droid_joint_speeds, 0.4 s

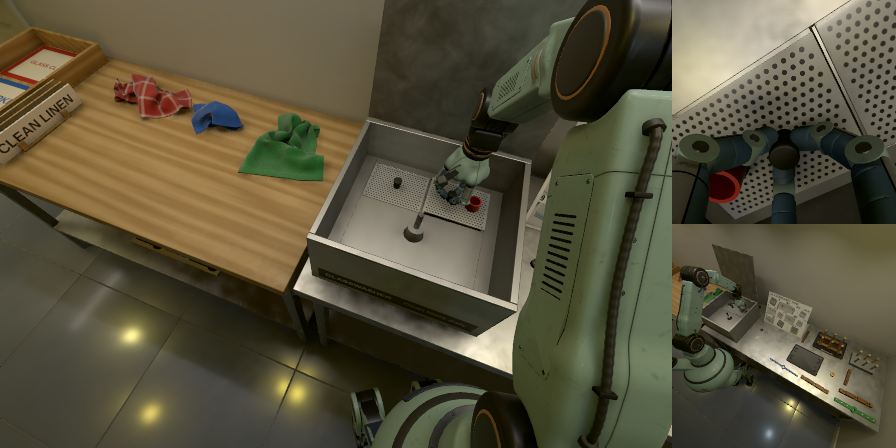R joints 18 37 97 7 42 -22, 477 -153 95, -3 5 -100, 100 -1 -3, 10, tips 0 -13 144, 12 7 144, -11 6 144. Torso joints 280. Base. Head -8 58. Camera 40 201 736, 52 -7 -85, -14 -99 0

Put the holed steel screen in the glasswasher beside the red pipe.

[-0.06, 0.00, 0.09, -0.17, -0.20, 0.19, 0.66, 0.000, 0.000, 0.000, 0.000, 0.000, 0.000, 0.000, 0.000, 0.004, 0.000, 0.000, 0.000, 0.000, 0.00, 0.00]
